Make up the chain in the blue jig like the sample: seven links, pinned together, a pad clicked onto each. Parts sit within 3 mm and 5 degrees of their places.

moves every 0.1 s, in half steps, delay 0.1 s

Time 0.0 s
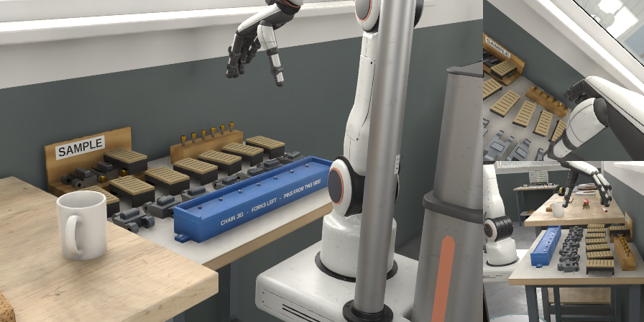C518 R509571645499600500425499566136t521485675i530648677m506649678r482650673l460647646e565517528

hold
B496501500
B487503500
B474506500
B461510500
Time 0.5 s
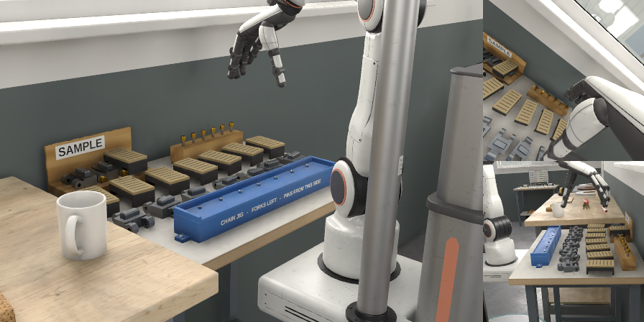C518 R510571642500600500425500566136t521485675i530648677m506649678r482650673l460647646e566517526

B451512500
B444514500
B441514500
B441514500
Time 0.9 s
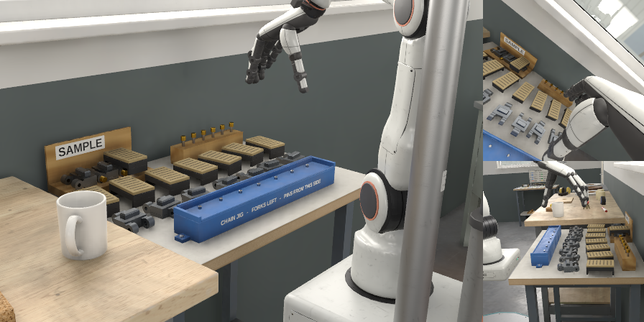C518 R524571623499600500425500566136t521485675i530648677m506649678r482650673l460647646e578517509

R500500500 B444514500
B450512500
B458510500
B469507500
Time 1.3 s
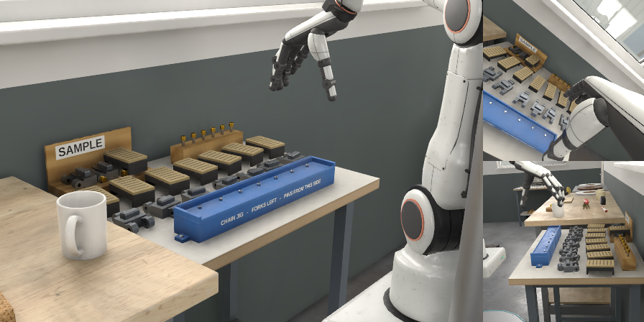C518 R538571603499600500425499566136t521484675i530648677m506649678r482650673l460647646e592517488

B482504500
hold
hold
hold
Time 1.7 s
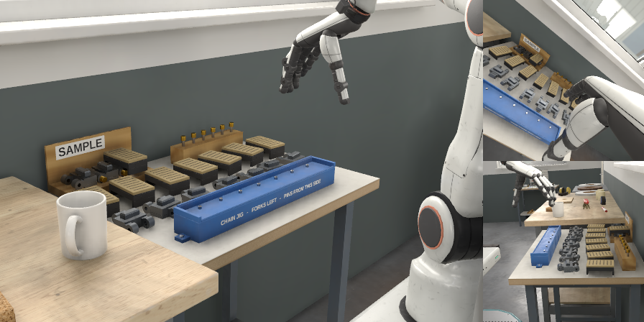C518 R542571597499600501425499566136t521484675i530648677m506649678r482650673l460647646e598517480

hold
hold
hold
Ri501500500r500493501l500499500
Ri502500500m501500500r500461498l502479508
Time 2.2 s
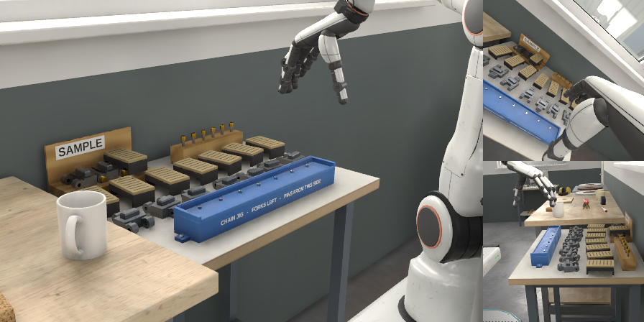C518 R541571598499600500425499566136t521484675i530648677m506649678r482650673l460647646e597517481

Ri503500500m503500500r502417467l507436502
Rr503421431l510414467
Rm502500500r503457428l507437435
Rr501492459l503478442
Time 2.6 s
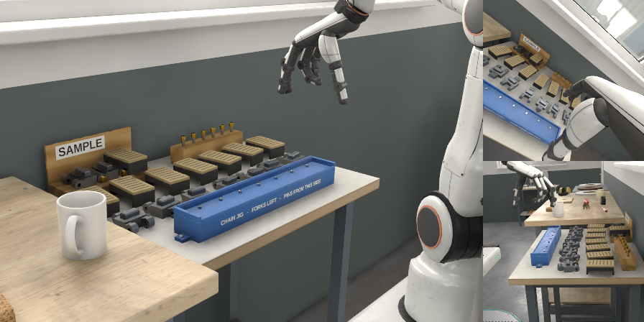C518 R541571598499600500425499566136t521484675i533648677m508649678r485558619l469563630e597517481

Rr501500488l501499474
Rr500500497l500502493
R493502496500504500500t500504501i501493501m500496500l500501497
R476510488500512500500t500510501i501487501m500490500
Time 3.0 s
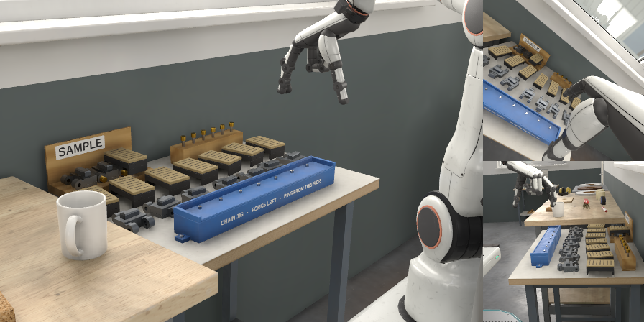C518 R541571598499600500425499566136t521484675i533648677m509649678r486557595l470555587e598517481

R456520478500522500500t500511501i500486500m500488500
R443526473502530500500t500513500i500489500m500488500l501500499
R435528469502534500500t500512500i500488500m500488500
R432530466502534500500t500512500i500487500m500488500
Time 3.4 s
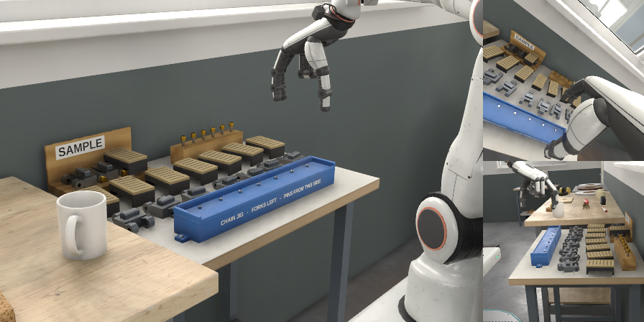C518 R531576593500600500439500579111t522500677i534630678m509634678r486557594l470556585e601518478

R431530468502534500500t500513500i500488500m500488500
R429530468500534502500t500512500i500488500m500488500
R429530468500536502500t500511500i500495500m500488500
R426534465500538500500t500509500i500495500m500495500
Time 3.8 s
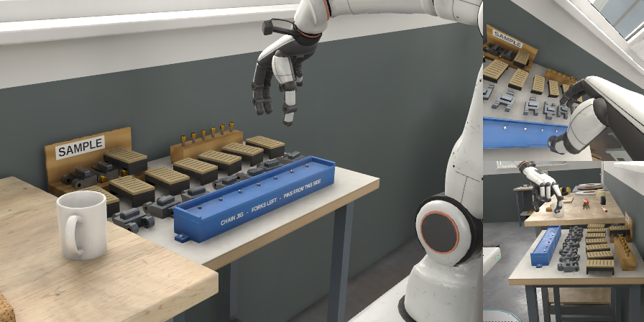C518 R516583586500600500462500593079t522515677i534614678m509618678r486557594l470556585e602517482

R420536464500540500500t500503500m500495500
R411542460500546502500t500502500
R403544456500550502500t500504500i500497500m500496500r500501499l500500499
R398548453500552500500t500499500i500499500m500499500r500501500l501500500
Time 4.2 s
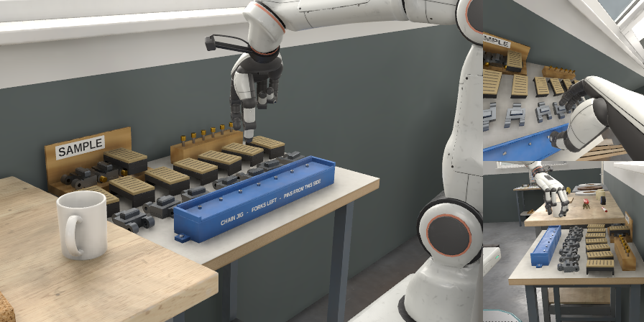C518 R500590579499600500490500599069t522521677i534611678m509612678r486557594l470556585e595517490

R398548453500552500500t499500500l501500500
R403546456498550502500t500499500i500501500
R409544459498548502500
R414544462498546502500
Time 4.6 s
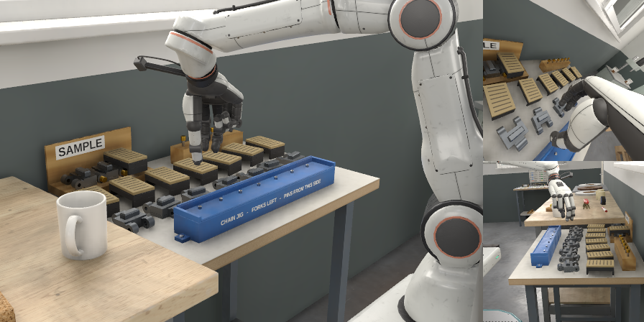C518 R475602568499600501534499594067t521522677i534610678m509611678r486557594l470556585e562524501

R424546465498540502500
R441546472498532502500
R468546487498518502500
R492538498
